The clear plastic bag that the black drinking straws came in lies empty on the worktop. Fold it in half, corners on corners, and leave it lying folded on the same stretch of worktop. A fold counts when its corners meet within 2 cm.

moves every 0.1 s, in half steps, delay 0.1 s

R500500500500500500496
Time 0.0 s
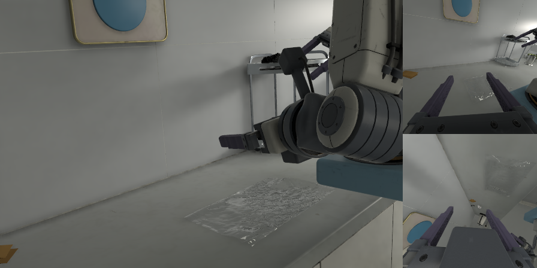C511 R563514513419555482544538418080e653443473 L516530401468520593591481536080e555456379

R493510503506492501500 L503510518499508502500
R485528509520478503494 L506528546494522506500
R473552516532462506500 L511548580490540508500
R467572519542450508493 L514562606488552511500
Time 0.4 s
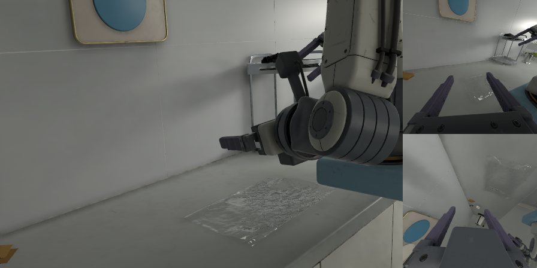C511 R562516514419556480548542423070e652442475 L517532405473520594594483531080e554457379

R464590520549442512500 L519574625486562515500
R464608515552436516493 L521582636483568515500
R470626507554432520500 L523590644482574517500
R478638498554428522494 L524594647482578517500
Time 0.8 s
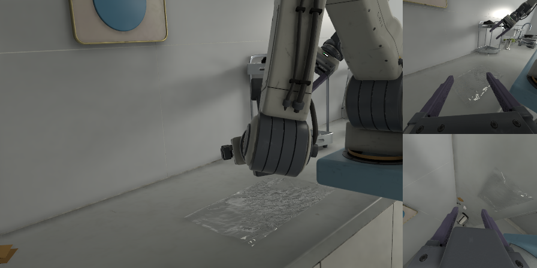C511 R556533517424557469565564459056e634442498 L520545427508528596600492494080e537460386

R488648485553428524500 L524596647482578517500
R500652474550428526494 L522594646482578517500
R512652462545432526500 L521592640482574517500
R521646452541436528496 L519588632482570517500
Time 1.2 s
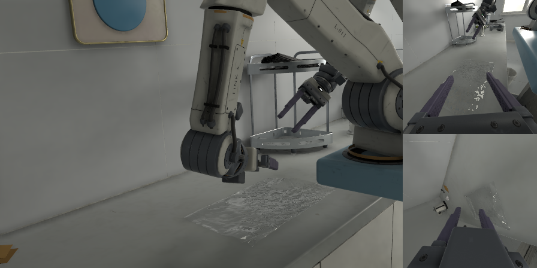C511 R554553514430558458564577498044e621449514 L523558447539537584591498459080e524465399

R528632447536442525500 L516580618485562517500
R532616445532448525500 L513570605486556515500
R528586456523462519500 L508552578491542511500
L505532548
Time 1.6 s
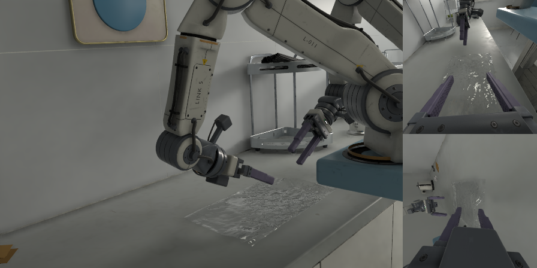C511 R558574506437557448548582531040e607463530 L525571465561548563572500430080e513471421

R508522486
L500504507499502502500
hold
hold
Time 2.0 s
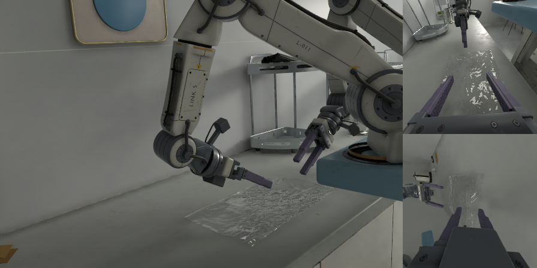C511 R560578504438557446543582538040e603469534 L526573469565550557566500425080e512474429

R500502500 L502504501
R497506498500498500500 L507526504
R494512494 L512552507
R491516492 L511570509
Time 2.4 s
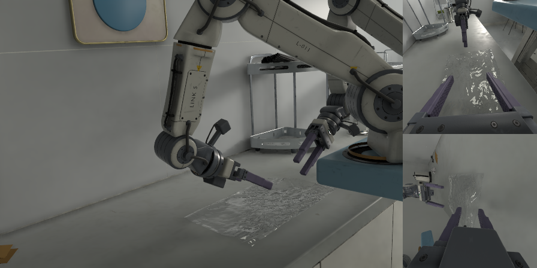C511 R559579504438557446543582538040e603469534 L526575469565550557566500425080e512474429

R490516489 L507576507
R489516491501500498500 L505566503
R491516492 L502554501
R494512494 L500534500
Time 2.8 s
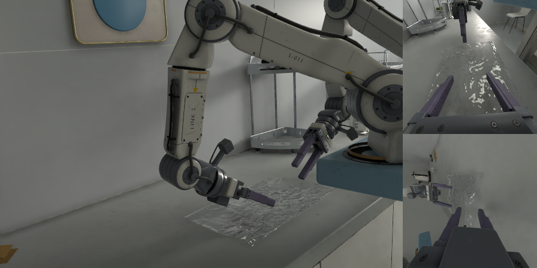C511 R558581502439557446543582538040e600471534 L527586471565550557566500425080e506483431

L500520500
hold
hold
hold
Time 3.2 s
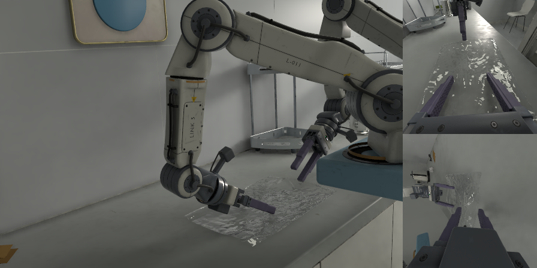C511 R557582502439558446543582538040e599472534 L527590471565550557566500425080e504487431

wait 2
R500500500
hold
L500502500
L500506500
L500512500
L500514500
L500516500
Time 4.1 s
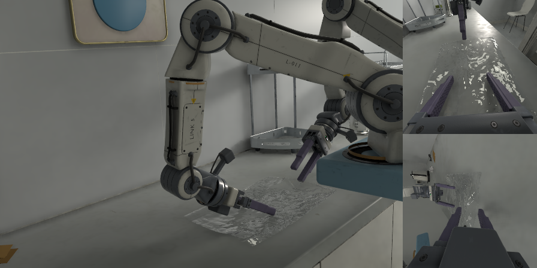C511 R557582502439558446543582538040e599472534 L527591471565550557566500425080e503488432

L502516501
L500500500
hold
hold
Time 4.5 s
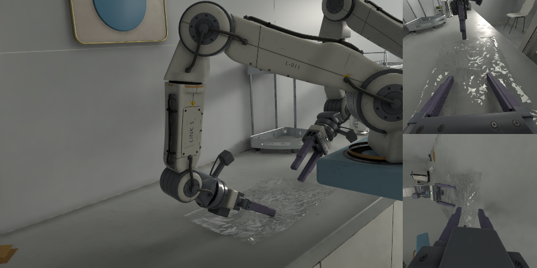C511 R557582502439558446543582538040e599472534 L527591471565549558566500425080e503489431

hold
hold
hold
R482504484
R465506469
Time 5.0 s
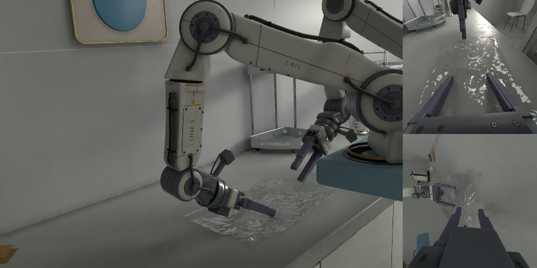C511 R557582502439558446543582538040e598472533 L527591471565550557566500425080e503488432

R454508460499500502500
R456506461499500502488
R468504473
R478502482500500500471
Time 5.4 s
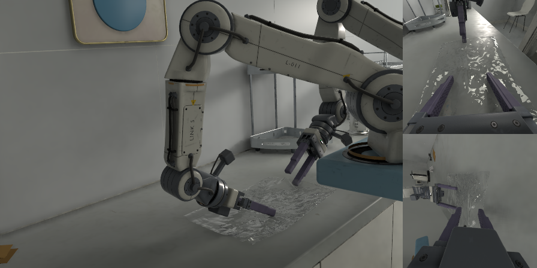C511 R551584496439557445543582538028e592474528 L527591471565550557566500425080e503488432

R487502490
R494502494 L502500501
L502498501
R503502502 L505496503
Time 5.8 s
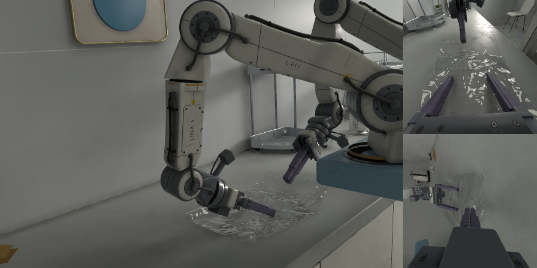C511 R549584494439558446543582538002e591474527 L527591471565550557566500425080e503488432

R518500516 L518496516
R538500533 L536496532
R558500550 L558498550
R573500564 L573500564
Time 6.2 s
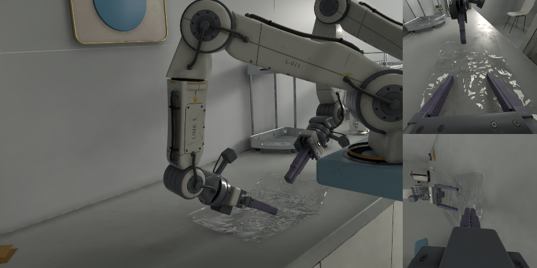C511 R552584497439557446543582538002e594474531 L530590473565550557566500425080e505487435

R584500574 L584500574
R591500581 L591500578
R595500583500500500500 L596500581
R596500584 L596500581
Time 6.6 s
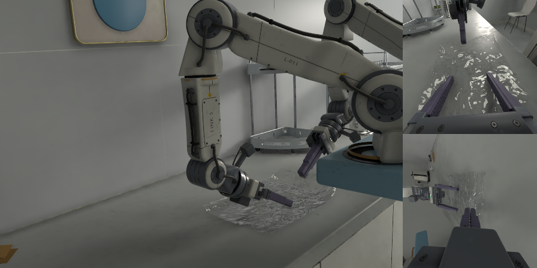C511 R563584507439557446543582538002e603474540 L541590483565550557566500425080e507486444

R594502580 L594500580
R590502575 L587500576
R580502569 L580500569500500500500
R567500559 L567500559
